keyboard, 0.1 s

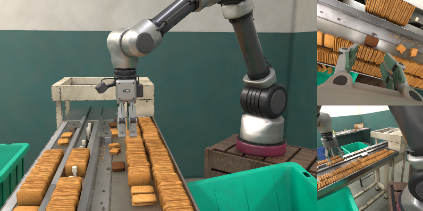R -93 244 903, 1 100 1, -16 0 99, 70. Camera 366, 0 19 98, 100 0 0

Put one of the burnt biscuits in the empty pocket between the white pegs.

> a9 f7 s1
